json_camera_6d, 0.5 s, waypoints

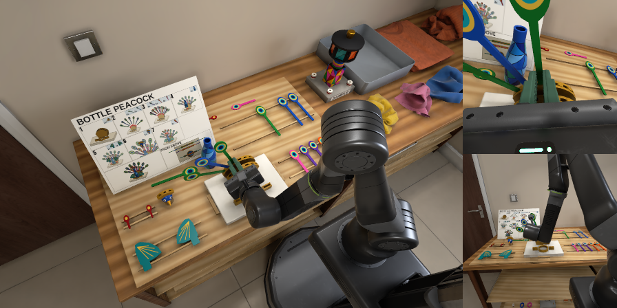R 6 30 923, -35 -59 73, 83 -55 -4, 9. Base. Camera 944, 2 -53 -85
{"arm": {"position": [0.006, 0.030, 0.923], "rotation": [-0.426, -0.593, -0.683, 0.833, -0.552, -0.041], "gripper": 0.009}, "base": [0.000, 0.000, 0.000]}

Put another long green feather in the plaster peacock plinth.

{"arm": {"position": [0.007, 0.032, 0.921], "rotation": [-0.425, -0.595, -0.682, 0.834, -0.551, -0.039], "gripper": 0.023}, "base": [0.000, 0.000, 0.000]}
